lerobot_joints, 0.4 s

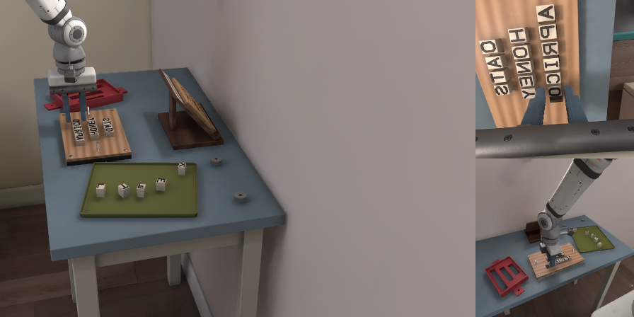R joints -31 23 124 0 33 120, 425 217 907, 0 0 -100, -100 0 0, 26. Torso joints 496. Base. Camera 368 -1226 1596, 28 82 -49, 95 -30 5
{"j1.pos": -30.6, "j2.pos": 22.9, "j3.pos": 124.0, "j4.pos": 0.3, "j5.pos": 33.1, "j6.pos": 120.5, "grip.pos": 23, "t1.pos": 495.8, "forward.pos": 0.0, "left.pos": 0.0, "turn_left.pos": 0.0}

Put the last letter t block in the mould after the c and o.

{"j1.pos": -22.8, "j2.pos": 18.7, "j3.pos": 125.5, "j4.pos": 0.3, "j5.pos": 35.7, "j6.pos": 124.3, "grip.pos": 23, "t1.pos": 495.8, "forward.pos": 0.0, "left.pos": 0.0, "turn_left.pos": 0.0}
